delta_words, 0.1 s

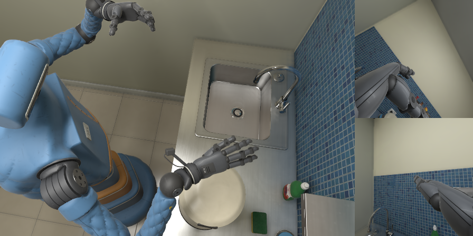R 149 825 275, 44 56 70, 84 -53 -11, 27, tips 57 103 74, 33 141 99, 6 153 101, -22 144 97. L -143 615 585, 24 -17 -96, -95 15 -26, 96, tips 17 13 122, 29 -106 124, 6 -107 125, -18 -107 121. Camera 1367, 0 91 41, 100 0 0

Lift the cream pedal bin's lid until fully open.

R right 5 down 46 away 28 tipnear 7 cw 2 close 1t501500500i500499500m500499501r500500500 L right 0 tipaway 0
